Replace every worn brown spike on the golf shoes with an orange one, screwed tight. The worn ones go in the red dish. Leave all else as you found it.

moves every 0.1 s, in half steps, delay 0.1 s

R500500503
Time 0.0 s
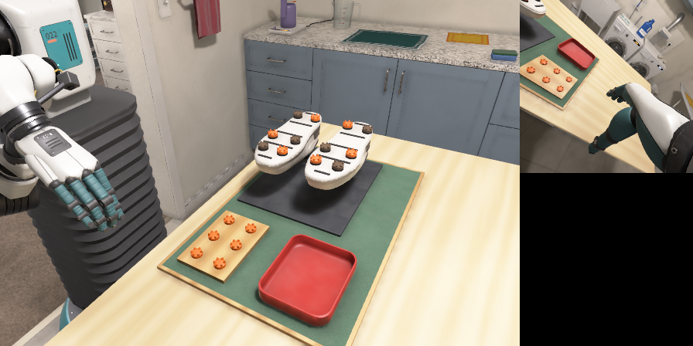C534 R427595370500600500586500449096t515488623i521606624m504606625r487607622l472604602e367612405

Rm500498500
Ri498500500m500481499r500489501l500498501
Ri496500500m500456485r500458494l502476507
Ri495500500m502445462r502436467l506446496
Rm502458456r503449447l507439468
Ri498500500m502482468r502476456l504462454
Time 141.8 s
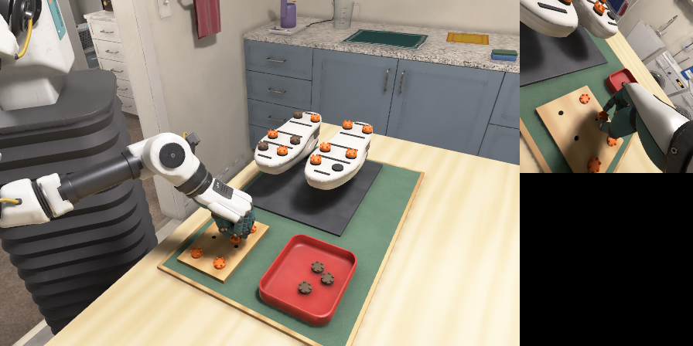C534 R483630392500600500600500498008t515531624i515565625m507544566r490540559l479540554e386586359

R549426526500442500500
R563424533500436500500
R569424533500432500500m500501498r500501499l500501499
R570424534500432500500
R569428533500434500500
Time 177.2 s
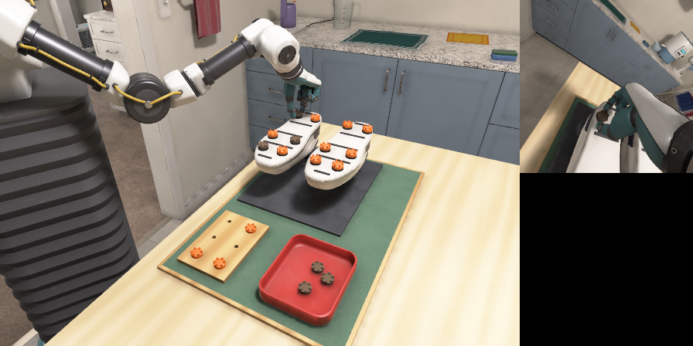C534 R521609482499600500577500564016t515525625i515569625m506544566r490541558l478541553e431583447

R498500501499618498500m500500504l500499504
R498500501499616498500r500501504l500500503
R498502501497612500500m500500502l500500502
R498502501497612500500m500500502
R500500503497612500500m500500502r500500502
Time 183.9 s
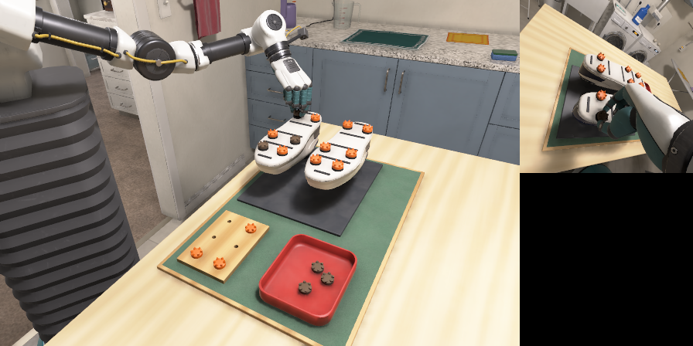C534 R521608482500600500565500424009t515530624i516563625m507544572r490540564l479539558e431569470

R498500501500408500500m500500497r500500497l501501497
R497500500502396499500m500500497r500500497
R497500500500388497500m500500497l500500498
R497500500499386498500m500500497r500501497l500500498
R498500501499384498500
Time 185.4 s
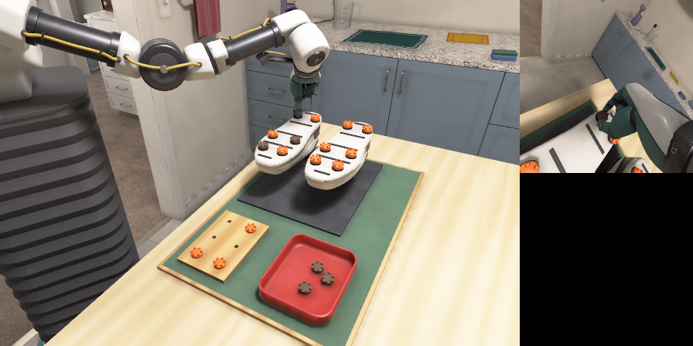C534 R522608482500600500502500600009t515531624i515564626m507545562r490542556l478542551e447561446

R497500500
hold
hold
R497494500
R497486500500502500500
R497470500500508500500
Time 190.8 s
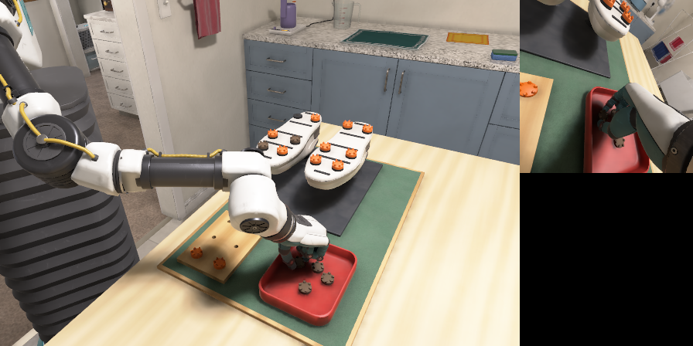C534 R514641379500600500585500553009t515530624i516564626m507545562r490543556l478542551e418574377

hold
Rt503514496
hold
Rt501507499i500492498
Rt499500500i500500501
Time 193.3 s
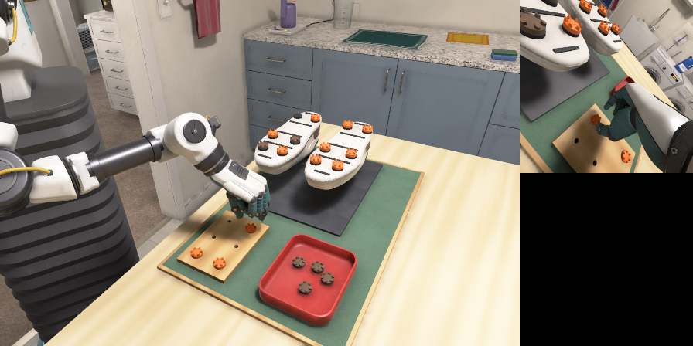C534 R490632404500600500598500480018t515524625i515570626m506543574r490540566l479539560e392586374

R500504503500500500500
hold
hold
hold
R500508500
R498516501
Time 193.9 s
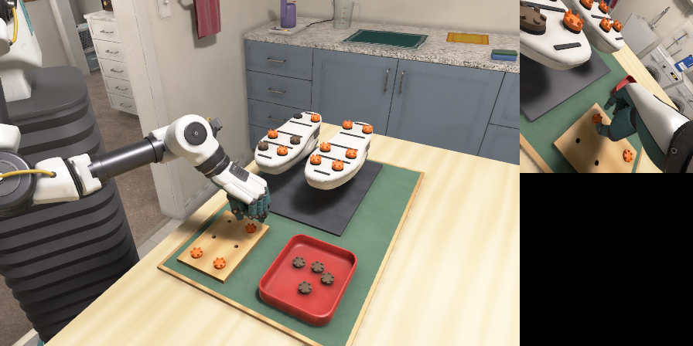C534 R490633404500600500598500480018t515524625i515570626m506543574r490540566l479539560e392587374

R498526501
R500530503
R500526503
R498516501
R498508501
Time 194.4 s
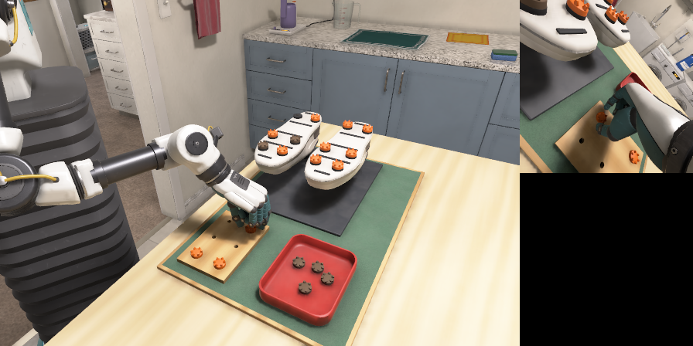C534 R490639404500600500598500480018t515524625i515570626m506543574r490540566l479539560e390590378

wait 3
Ri500499500
Rt500506500i500494500
hold
Rt500506500i500494500
Rt500505500i501493500
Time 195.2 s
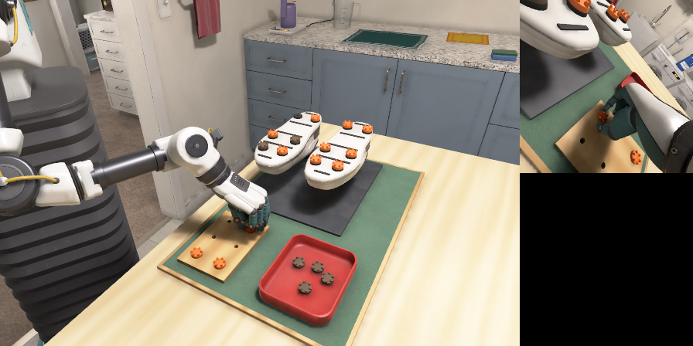C534 R490639404500600500598500480011t515528625i515567626m506543574r490540566l479539560e390590378

Rt500500499i501493500
Rt500502499i501496499
Rt500507498i501493497m500500499r500500499l500500499
Rt501513497i501490496m500500497r500500497l501500497
Rt501514496i501488496
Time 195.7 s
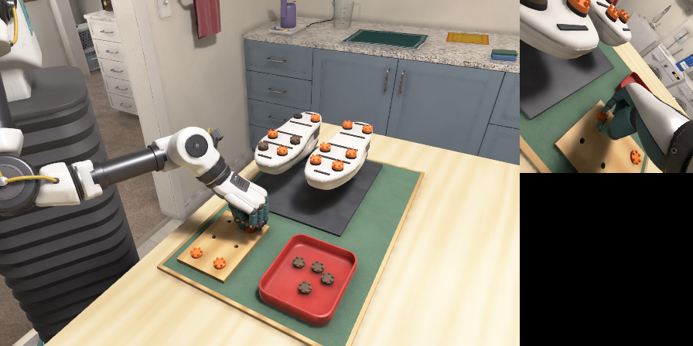C534 R490639404500600500598500480010t515529624i515564625m506544574r490540566l478539559e390590378

Rm500500497r500500497l501501497
R501498502i502489497m500500497r500500497l501501497
R501492502m500500497
R501476502500496500500t502512497m500500497r500500497l500500498
R500460503500488500500m500500497r500500497l500500498
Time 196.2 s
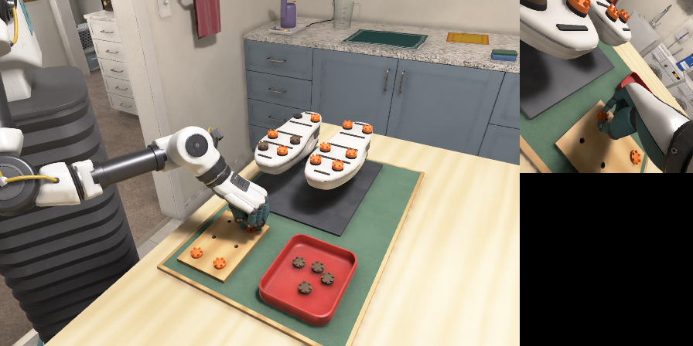C534 R490638404500600500598500480009t515530624i516564625m506544569r490540561l479540555e391589377

R504440510500476500500
R507426520500466500500m500500497r500501497l500501498
R513412534500456500500
R517404544500450500500m500500497
R519402552501446502500m500501498r499501499l500501499
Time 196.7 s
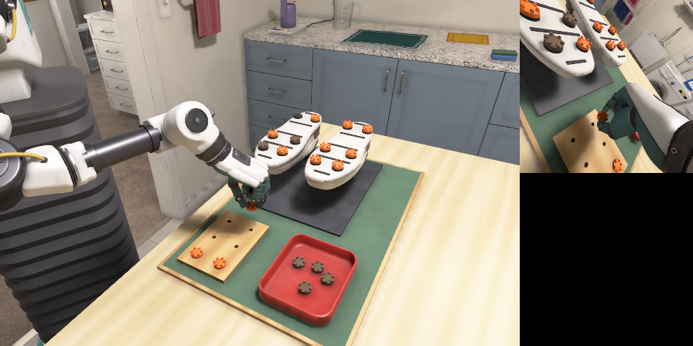C534 R491620408500600499600500507009t516530624i516564625m506544565r490541557l479541552e400567361

R522406558501446502500
R525420556500450500500
R525444556502460499500r500502499
R522468555503466500500
R523476560501468502500
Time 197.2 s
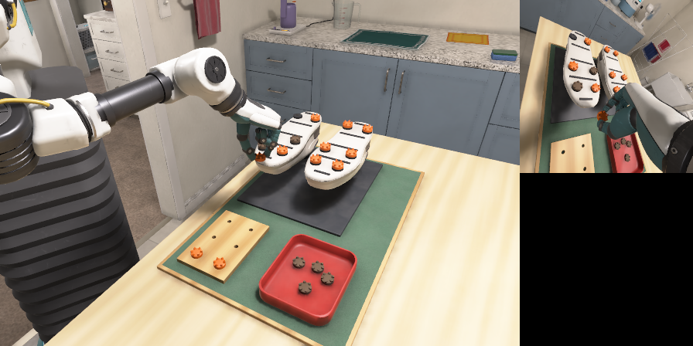C534 R497601422500600500589500546009t516530624i516564625m506545563r490543556l478542551e411566366

R529484570500462500500
R535494586499456498500
R539502599499450498500
R542502606499446498500
R542500609500444500500
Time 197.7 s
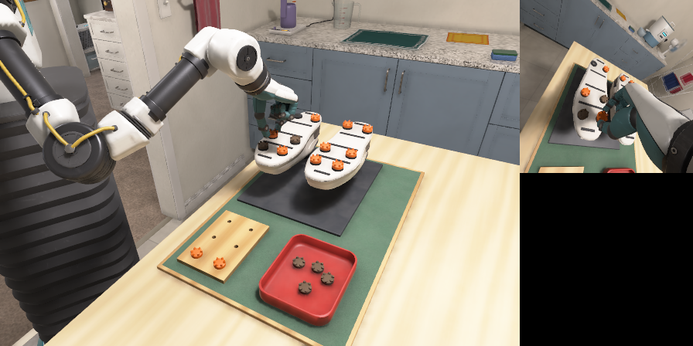C534 R505598442500600500566500575009t516530624i516564625m506545563r490543556l478542551e425585401

R544500608499444498500
R542500606499444498500
R542500606499444498500
R539500599502448499500
R532502586500456497500
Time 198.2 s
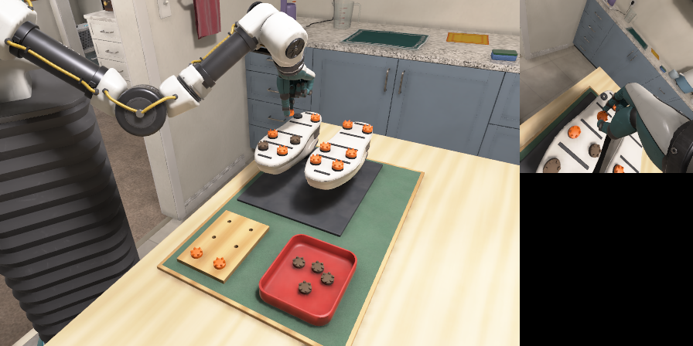C534 R516598469499600500523500597009t516530624i516564625m506545563r490543556l478542551e442573434

R525506568500464497500
R518512551499472498500
R511516530500482500500
R502516514
R498512501
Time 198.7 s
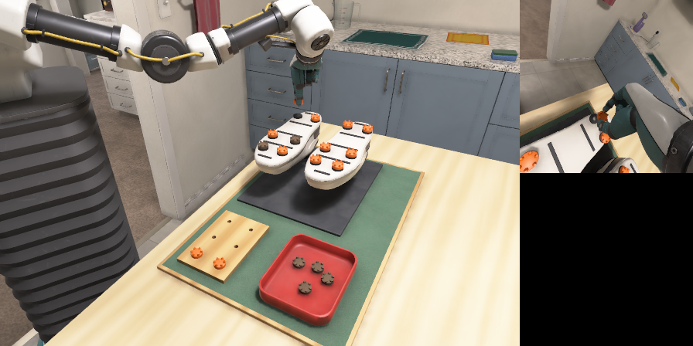C534 R522600483499600500497500600009t516530624i516564625m506545563r490543556l478542551e448557447

hold
R497502500
hold
hold
hold
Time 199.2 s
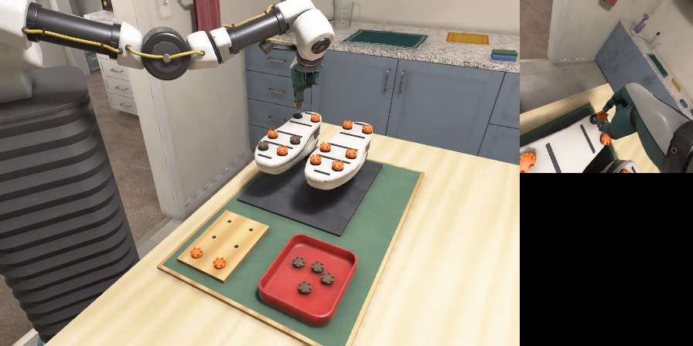C534 R522601483500600500497500600009t516530624i516564625m506545563r490543556l478542551e448557446

hold
hold
R497500500
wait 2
R496502501
R496508501
R496514501
R497524503499498498500
R497530503
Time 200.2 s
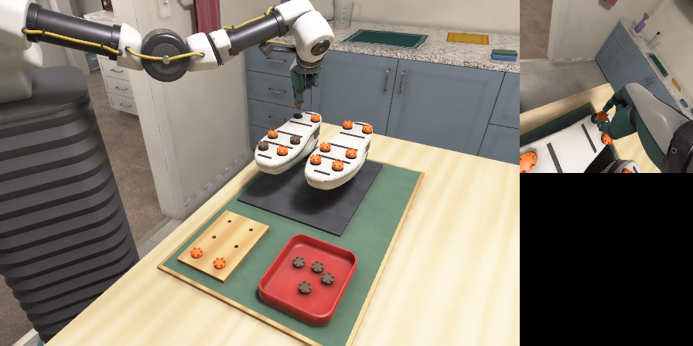C534 R522603482500600500497500600009t516530624i516564625m506545563r490543556l478542551e448558446

R498524501
R497512500
R498504501t503512497
hold
hold
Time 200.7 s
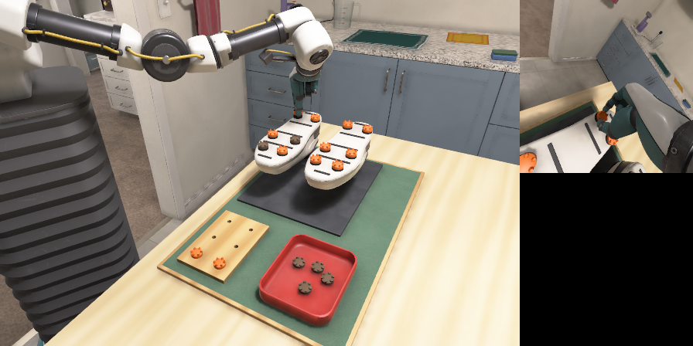C534 R522607483500600500496500600009t517530624i516564625m506545563r490543556l478542551e448558447

hold
R497500500500520500500
R497502500500540500500
R497502500500554500500
R498502501500572500500t500512497
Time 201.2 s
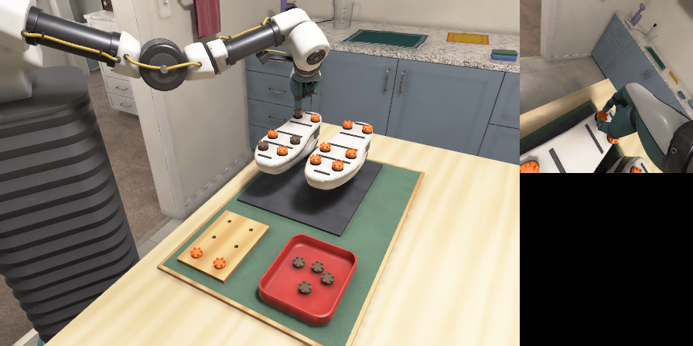C534 R522607482500600500514500599009t517530624i516564625m506545563r490543556l478542551e443568444

R498502501500592500500
R497502503500606500500
R498502501500612500500
R498502501500612500500
R498502501499614498500
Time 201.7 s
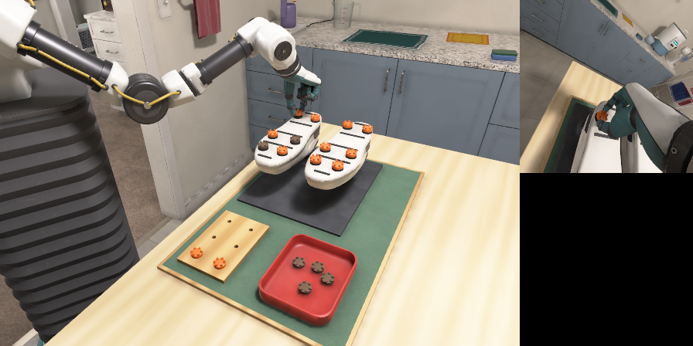C534 R522608482499600500583500556009t516530624i516564625m506545563r490543556l478542551e429584450

R498500501497614500500
R498500501497614500500
R498500501498614501500
R498498501499614498500
R500498500499604498500
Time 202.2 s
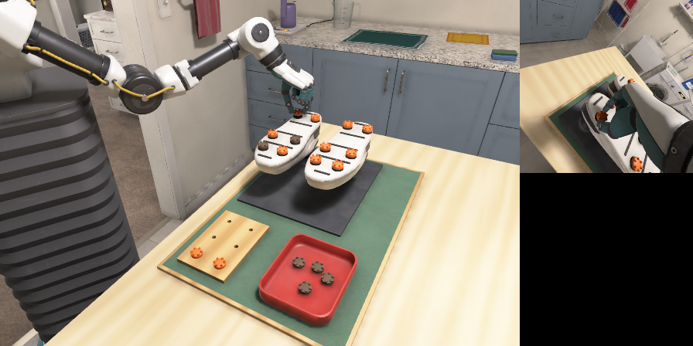C534 R521608483499600501593501462009t516530624i516564625m506545563r490543556l478542551e427578466

R500496500499590498500
R499496498499558498500
R499496498499526498500
R499496498500506500500
hold
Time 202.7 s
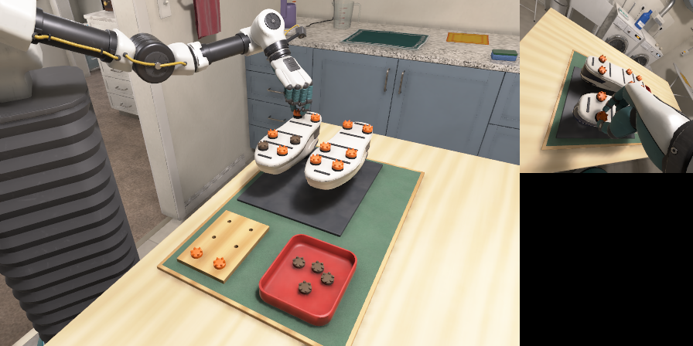C534 R522607483500600500560500420009t515530625i516563625m506545563r490543556l478542551e433566470

hold
R497500500
hold
hold
hold
R497500500
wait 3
R498498501t502510497i501491497
R498496501500494500500t501504499i500497499
R498498501500468500500t500499500i500501500
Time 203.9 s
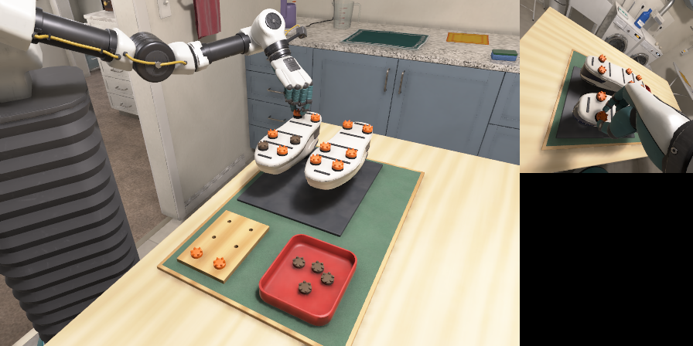C534 R522607483500600500561500421010t516529625i516564625m506545563r490543556l478542551e433566470

R497500500500438500500t500497500i500503500
R497502500500412500500t500495500i500505500
R496504498500396500500
R497504500500388500500i500502500m500499502r500499502l500499501
R497504500502386499500m500499506r500497503
